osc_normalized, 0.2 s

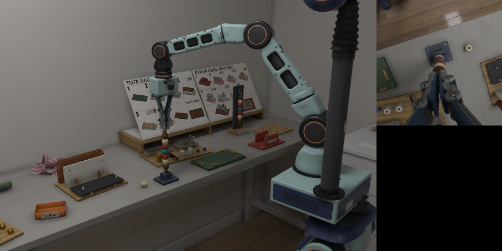R 553 201 236, 0 1 -100, 16 99 1, 3. Base. Camera -504 1171 677, 66 -69 -30, -72 -69 -1

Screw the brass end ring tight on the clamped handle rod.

[0.007, 0.001, 0.000, 0.010, 0.005, -0.663, 1.00, 0.000, 0.000, 0.000]
